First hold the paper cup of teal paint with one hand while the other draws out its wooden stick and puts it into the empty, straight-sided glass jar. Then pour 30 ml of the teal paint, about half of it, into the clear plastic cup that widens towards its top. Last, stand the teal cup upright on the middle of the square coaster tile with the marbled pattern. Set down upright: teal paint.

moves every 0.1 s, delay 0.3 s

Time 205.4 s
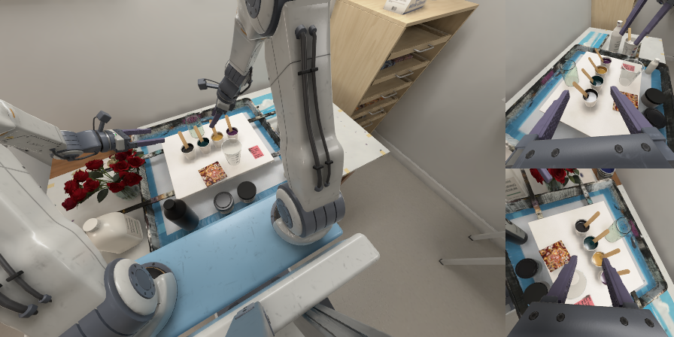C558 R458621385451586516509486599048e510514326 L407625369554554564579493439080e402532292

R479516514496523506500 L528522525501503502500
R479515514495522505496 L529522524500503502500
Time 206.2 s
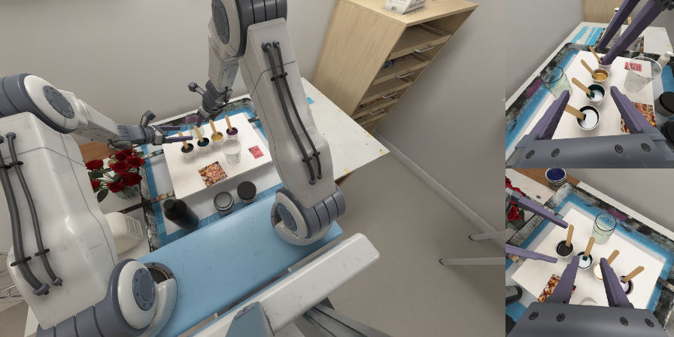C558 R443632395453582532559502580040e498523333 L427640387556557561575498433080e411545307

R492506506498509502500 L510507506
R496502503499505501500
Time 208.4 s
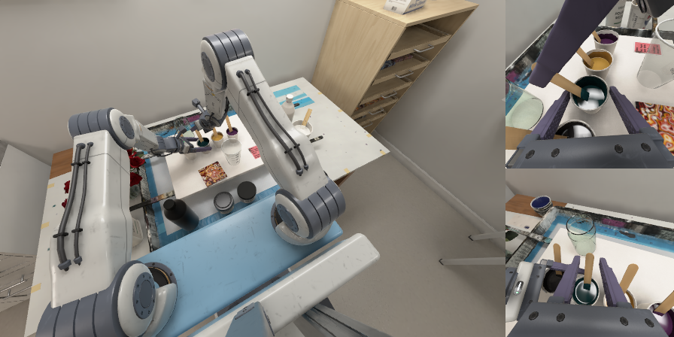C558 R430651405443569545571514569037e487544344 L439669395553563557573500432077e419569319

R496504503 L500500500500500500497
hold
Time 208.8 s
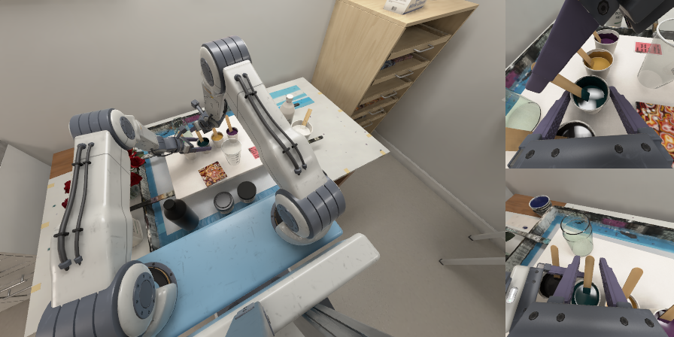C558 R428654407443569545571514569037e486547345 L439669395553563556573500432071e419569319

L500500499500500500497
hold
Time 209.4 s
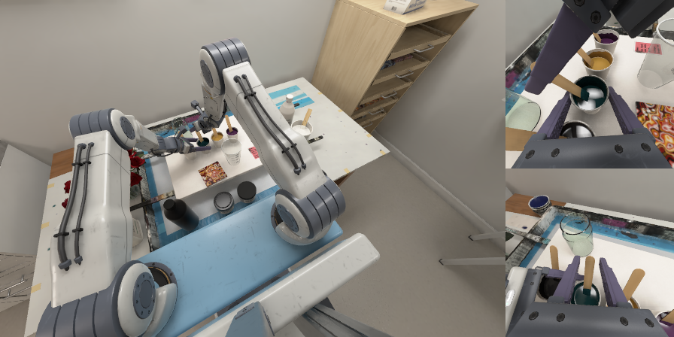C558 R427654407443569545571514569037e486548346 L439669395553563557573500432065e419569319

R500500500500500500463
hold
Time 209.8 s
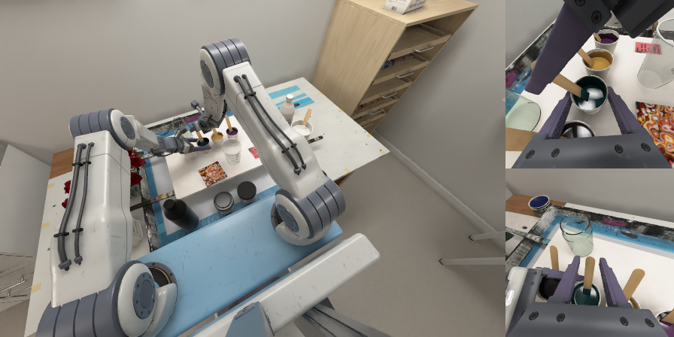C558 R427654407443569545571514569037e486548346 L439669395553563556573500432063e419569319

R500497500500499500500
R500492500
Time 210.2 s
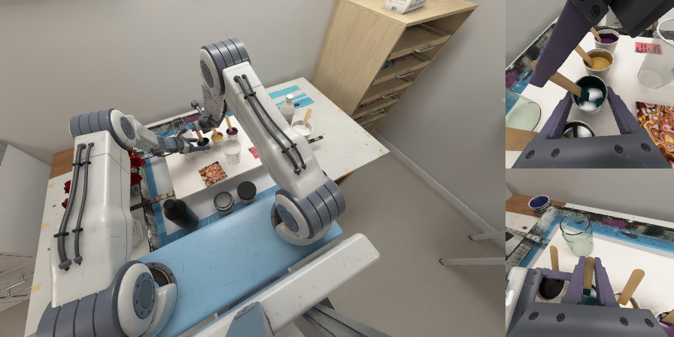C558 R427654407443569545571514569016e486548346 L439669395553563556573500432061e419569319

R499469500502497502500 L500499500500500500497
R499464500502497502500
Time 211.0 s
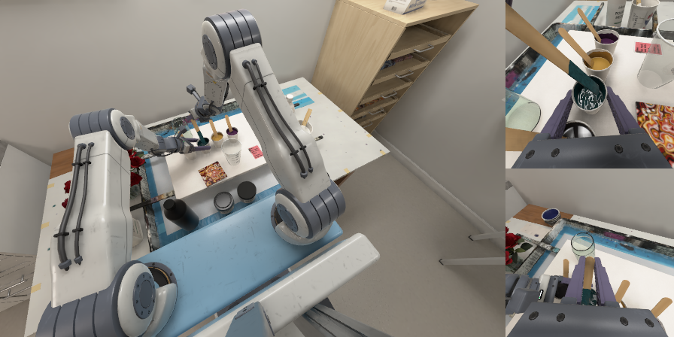C558 R427634407438565544567514573016e490536341 L439669395553563556573500432059e419569319

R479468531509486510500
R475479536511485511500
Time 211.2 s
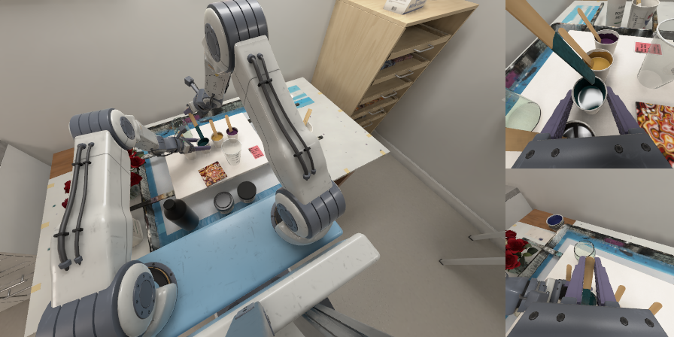C558 R426626408435562544564513575016e493532339 L439669395553563556573500432059e419569319

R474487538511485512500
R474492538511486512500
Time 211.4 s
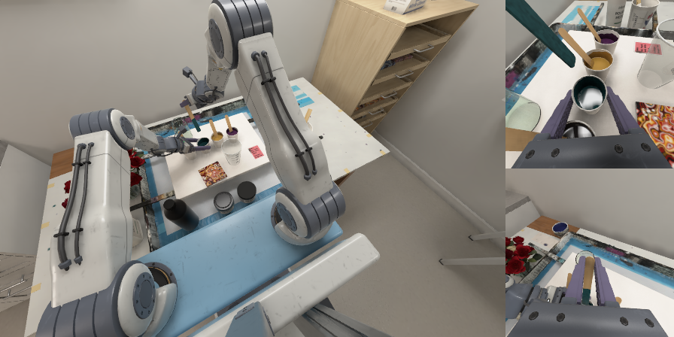C558 R423619412429557542558514580016e495531339 L439669395553563556573500432059e419569319

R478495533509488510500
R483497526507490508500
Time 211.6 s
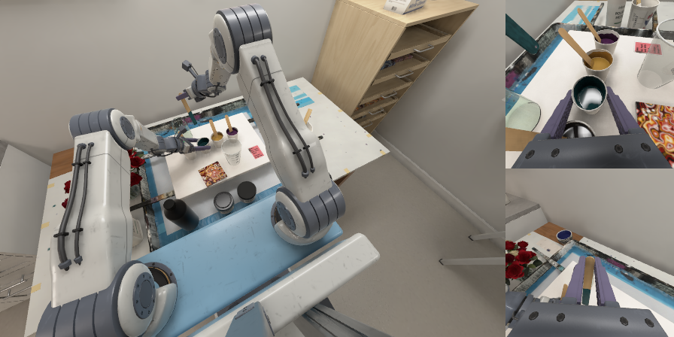C558 R419615418422550538550512586016e495535343 L439669395553563556573500432059e419569319

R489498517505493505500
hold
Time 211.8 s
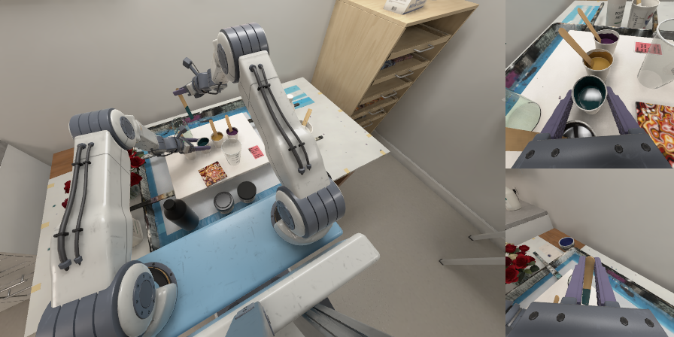C558 R414614425416542534541509590016e495543348 L439669395553563556573500432059e419569319

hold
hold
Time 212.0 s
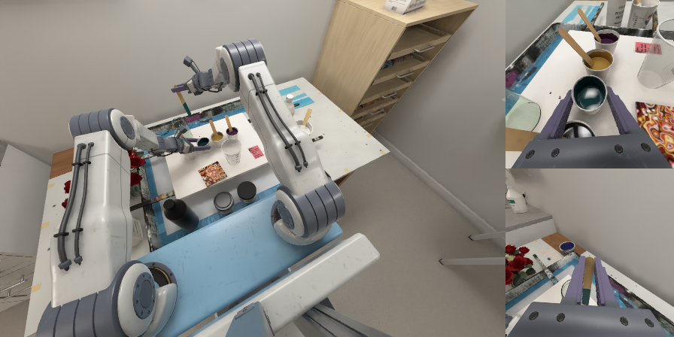C558 R411614429412537531536508593016e495551352 L439669395553563556573500432059e419569319

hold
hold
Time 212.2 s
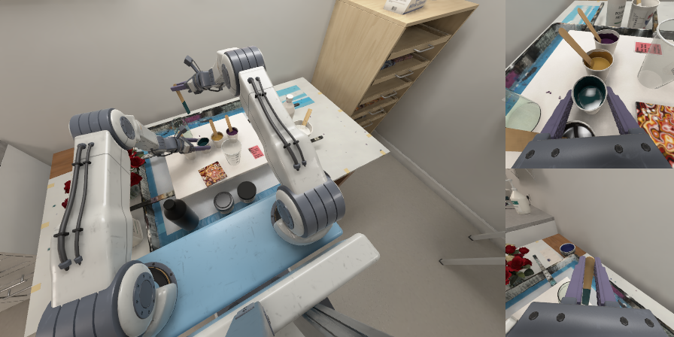C558 R411614430411535529534506594016e495555354 L439669395553563556573500432059e419569319

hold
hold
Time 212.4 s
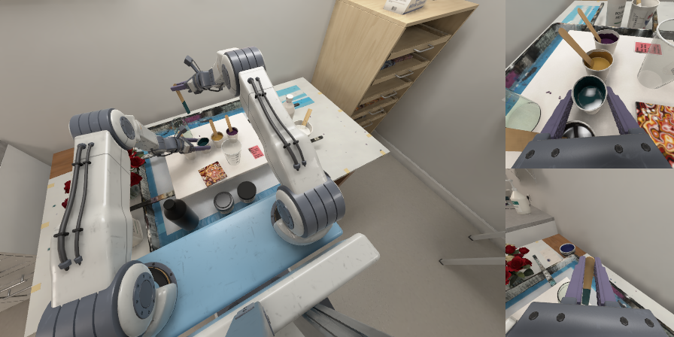C558 R411614431411535529534506594016e495555354 L439669395553563556573500432059e419569319

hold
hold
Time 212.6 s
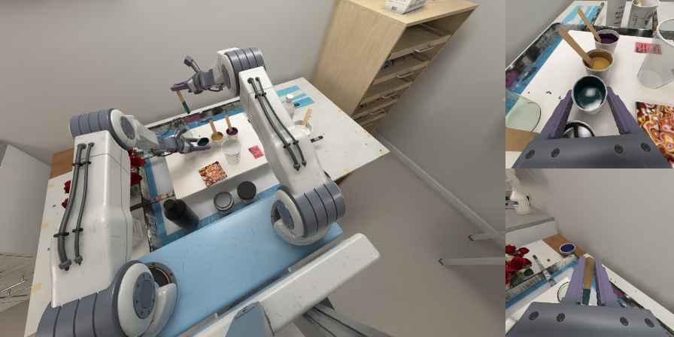C558 R411614431411535529534506594016e495555354 L439669395553563556573500432059e419569319

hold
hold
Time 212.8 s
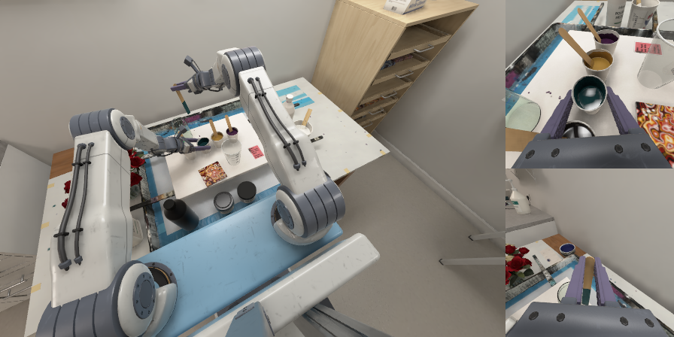C558 R411614431411535530534506594016e494555354 L439669395553563556573500432059e419569319

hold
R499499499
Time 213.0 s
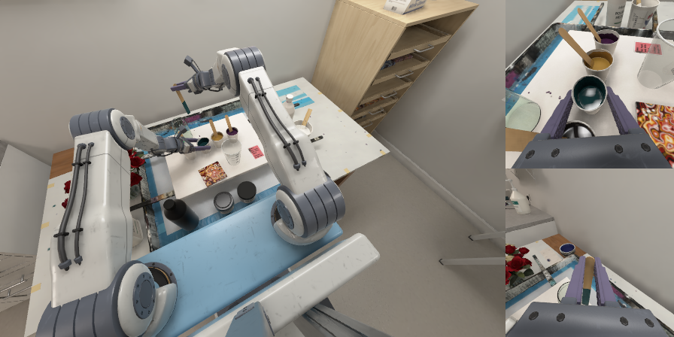C558 R411614431411535530534506594016e494555354 L439669395553563556573500432059e419569319

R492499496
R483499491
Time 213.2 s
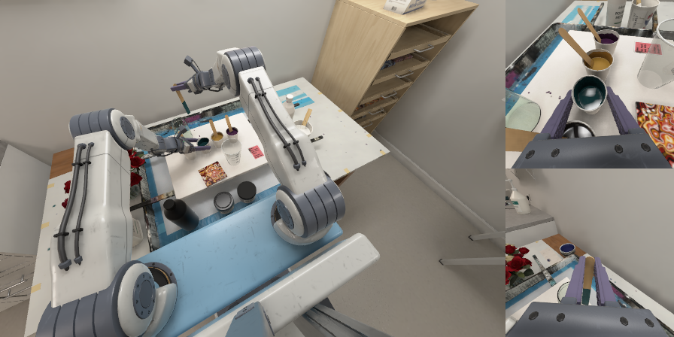C558 R411614431411535530534506594016e494555354 L439669395553563556573500432059e419569319

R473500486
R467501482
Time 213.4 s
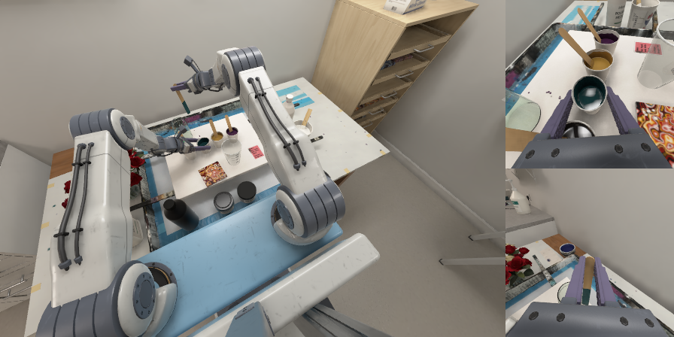C558 R410614430411535530534506594016e494555354 L439669395553563556573500432059e419569319

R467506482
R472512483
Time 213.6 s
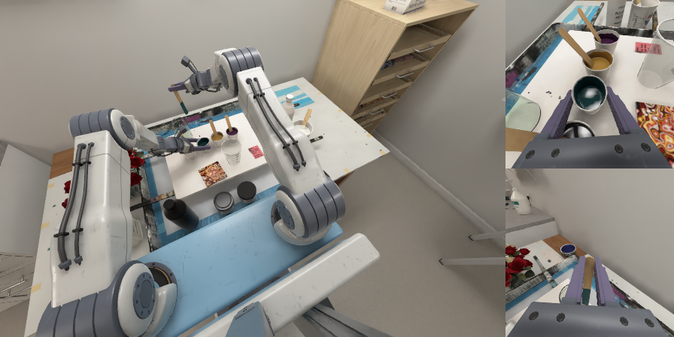C558 R407613429411535529534506594016e493555353 L439669395553563556573500432059e419569319

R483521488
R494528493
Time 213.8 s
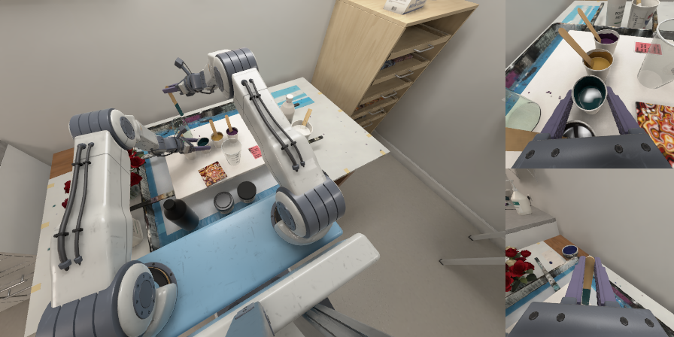C558 R401614426411535529534506594016e490555352 L439669395553563556573500432059e419569319

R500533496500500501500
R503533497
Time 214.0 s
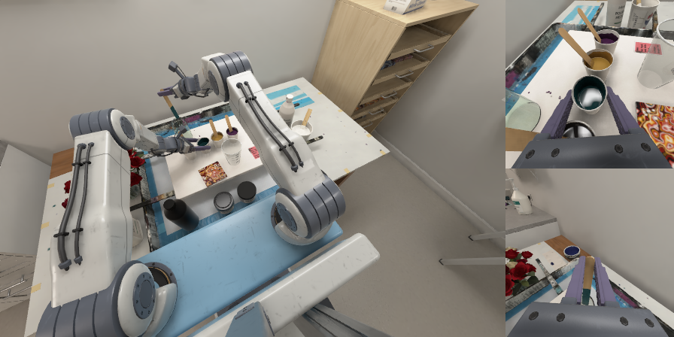C558 R397616423411535529534506594016e487556350 L439669395553563556573500432059e419569319

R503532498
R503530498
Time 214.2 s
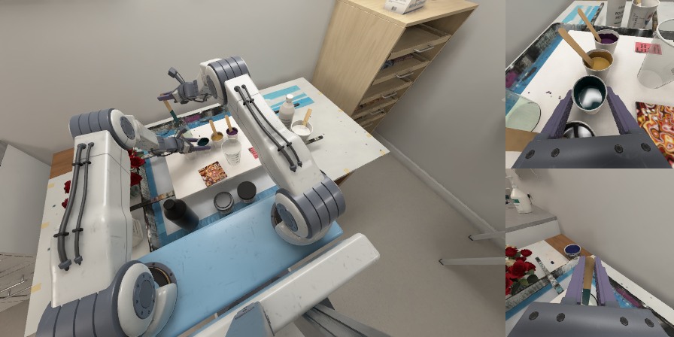C558 R396621422411535530534506594016e486559350 L439669395553563556573500432059e419569319

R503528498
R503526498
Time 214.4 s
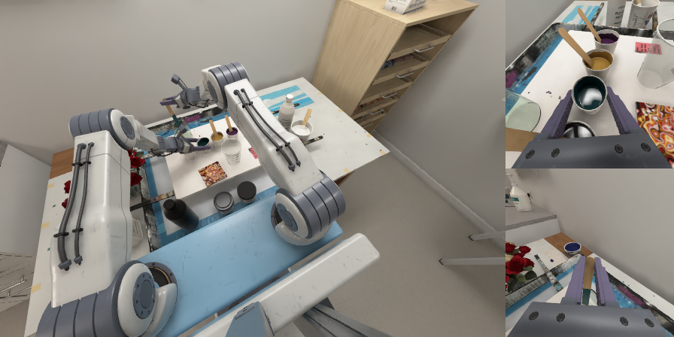C558 R396627421411535529534507594016e485562351 L439669395553563556573500432059e419569319

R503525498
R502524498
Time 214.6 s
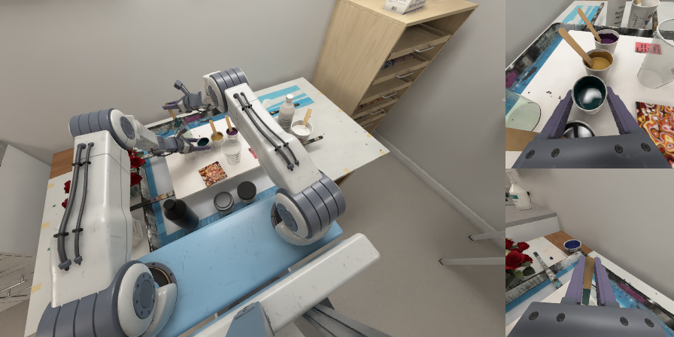C558 R397632421411535529534507594016e485566352 L439669395553563556573500432059e419569319

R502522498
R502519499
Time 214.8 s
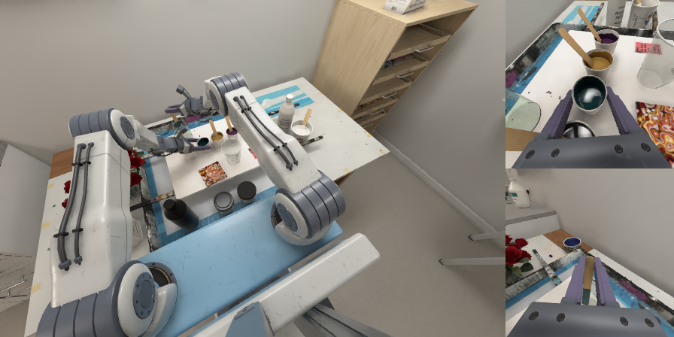C558 R397637421411535530534506594016e485569352 L439669395553563556573500432059e419569319

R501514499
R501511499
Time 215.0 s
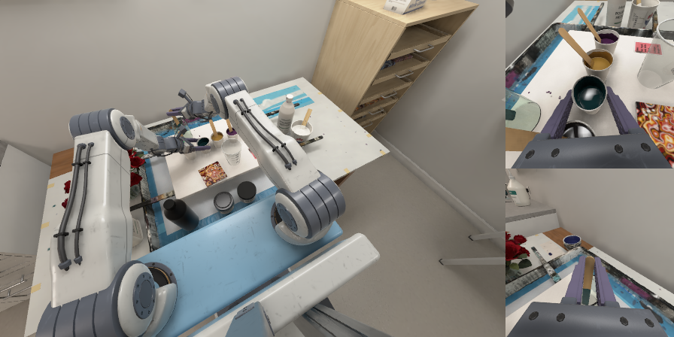C558 R398641420411535530534507594016e485572353 L439669395553563556573500432059e419569319

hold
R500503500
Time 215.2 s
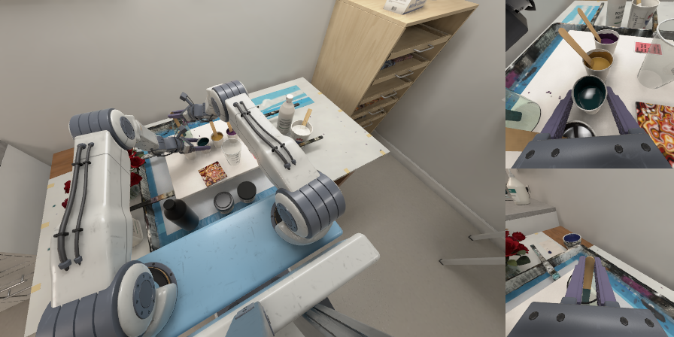C558 R398644420411535529534507594016e484575353 L439669395553563556573500432059e419569319

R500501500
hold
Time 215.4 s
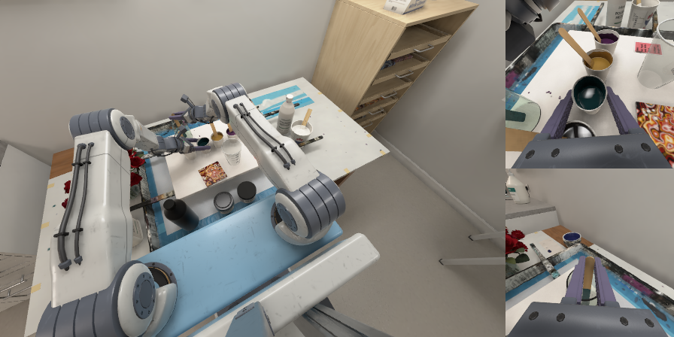C558 R398646420411535530534507594016e484576353 L439669395553563556573500432059e419569319

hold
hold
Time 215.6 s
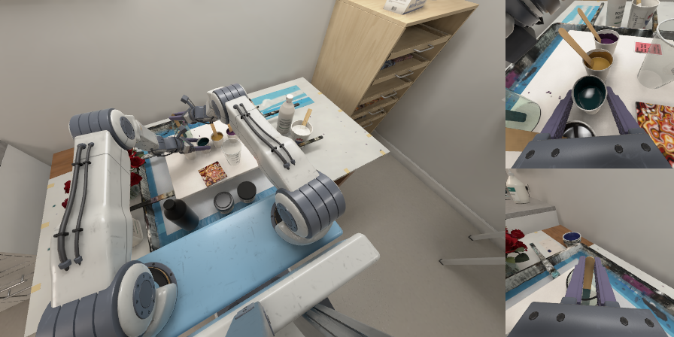C558 R398646420411534530534507594016e484577353 L439669395553563556573500432059e419569319

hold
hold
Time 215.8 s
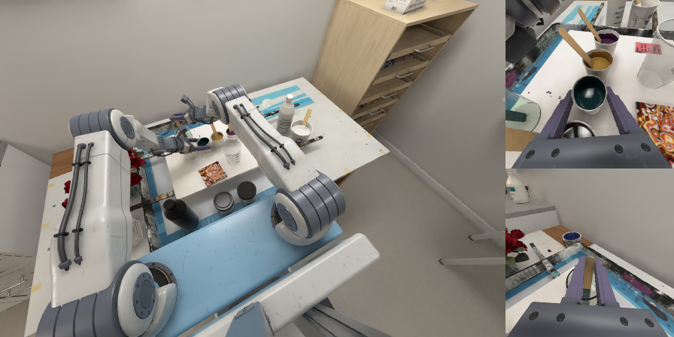C558 R398646420411535530534507594016e484577353 L439669395553563556573500432059e419569319

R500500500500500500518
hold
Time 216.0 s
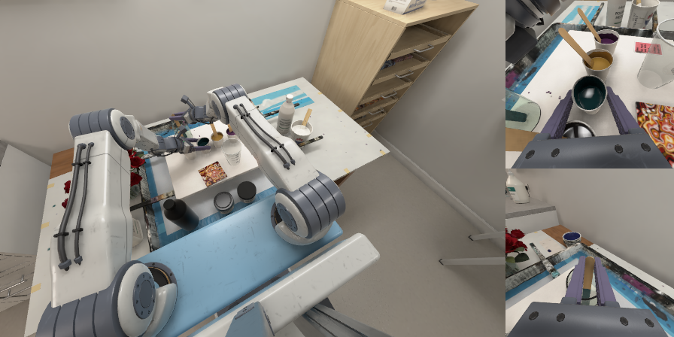C558 R398646420411535530534507594016e484577353 L439669395553563556573500432059e419569319

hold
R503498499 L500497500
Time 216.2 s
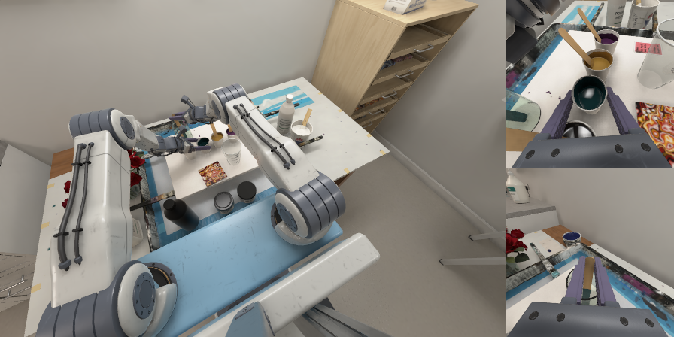C558 R398646420411535530534507594017e484577353 L439669395553563556573500432059e419569319

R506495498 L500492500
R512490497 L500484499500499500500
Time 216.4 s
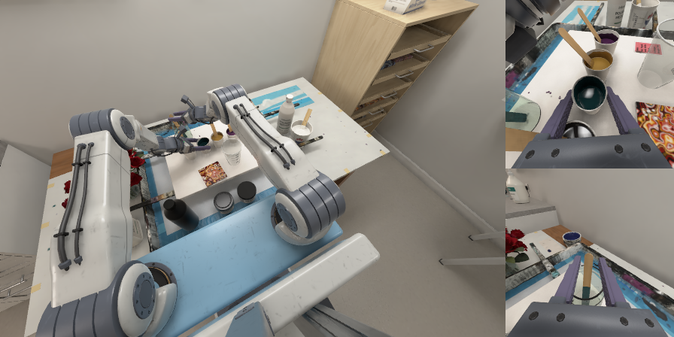C558 R398646420411535530534507594034e484577353 L439669395553563556573500432059e419569319

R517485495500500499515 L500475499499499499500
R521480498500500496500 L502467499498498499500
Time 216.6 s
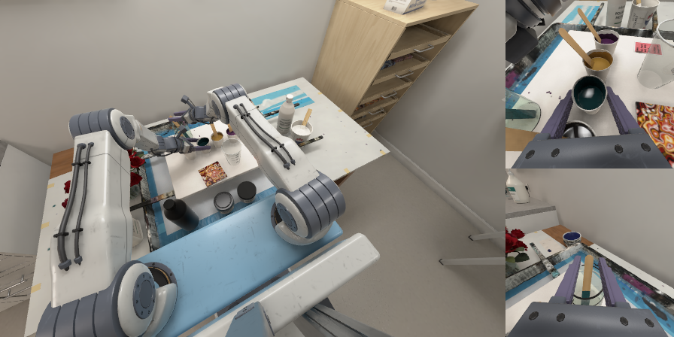C558 R398646420411535530534507594034e484577353 L439669395553563556573500432059e419569319

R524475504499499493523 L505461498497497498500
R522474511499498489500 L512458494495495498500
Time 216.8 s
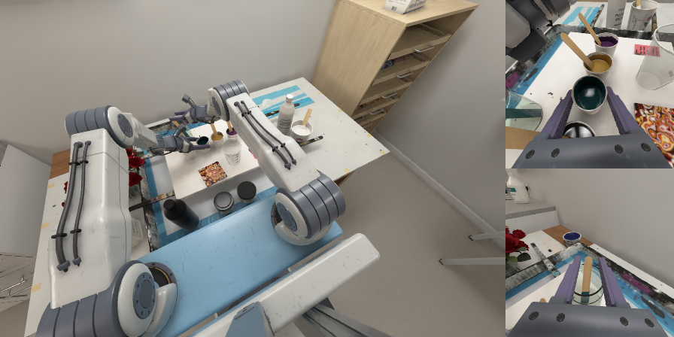C558 R401645419411535530534507594035e485574353 L439666395553563557573500432059e419567318

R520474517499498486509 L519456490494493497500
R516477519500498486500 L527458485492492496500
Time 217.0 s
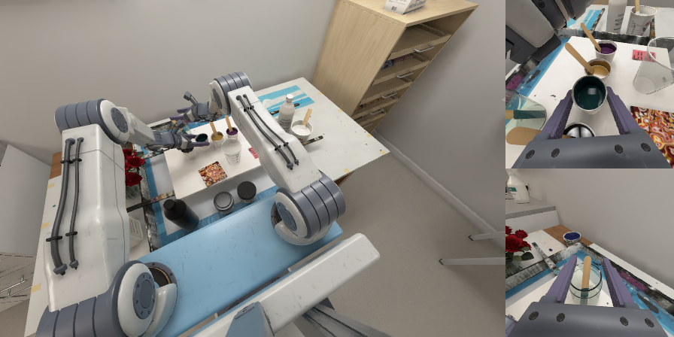C558 R404641419412537530534506594063e487569354 L439660395553563556574498433059e419563317

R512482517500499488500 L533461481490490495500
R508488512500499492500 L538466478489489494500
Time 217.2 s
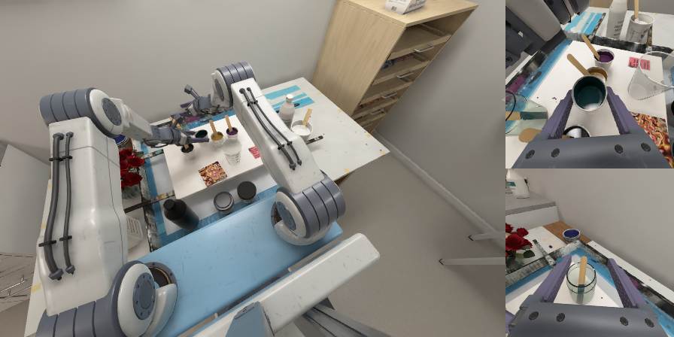C558 R408636421414543528533504594080e489563354 L441653394552564556576495435059e421556316

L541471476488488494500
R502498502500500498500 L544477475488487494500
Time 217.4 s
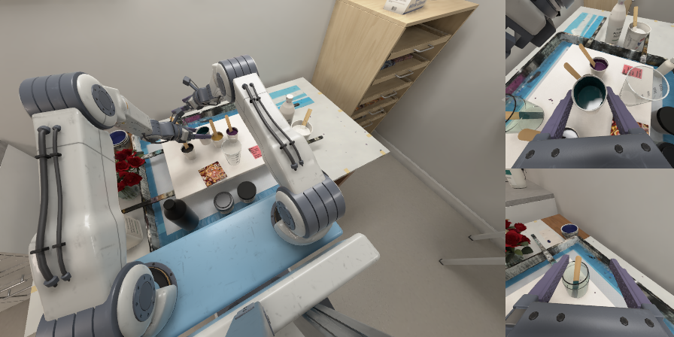C558 R411632424418550527532502595080e491559353 L446645391550566556579490440059e424547313

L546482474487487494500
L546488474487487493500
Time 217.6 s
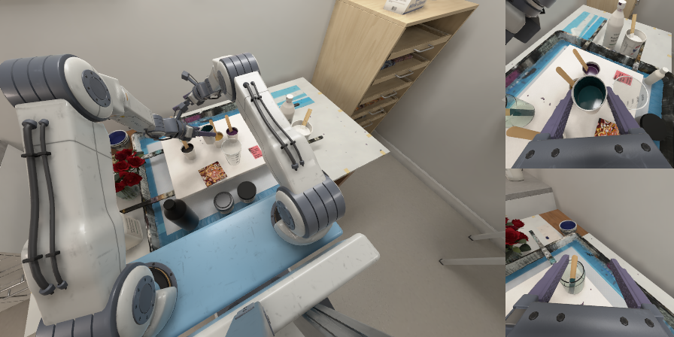C558 R412631426420554527532500595080e492558353 L453639388549568555583484446059e429539310

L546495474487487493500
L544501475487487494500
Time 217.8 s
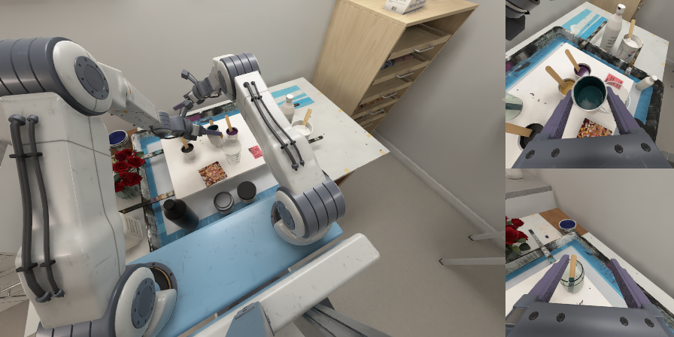C558 R412630427420554527532500595080e492558353 L460636383547570554586477454059e435533307

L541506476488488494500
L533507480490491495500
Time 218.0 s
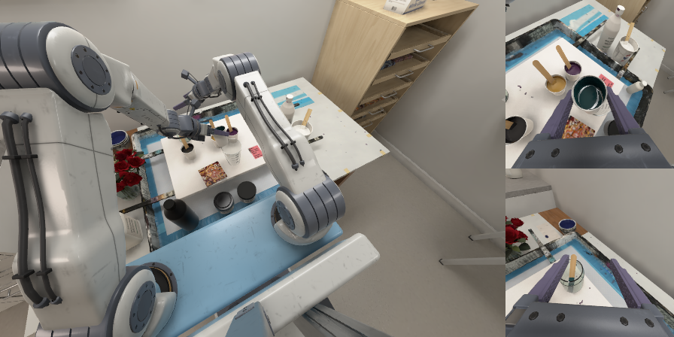C558 R412630427420554527532500595080e492558353 L468634379546572552588470464059e440528304

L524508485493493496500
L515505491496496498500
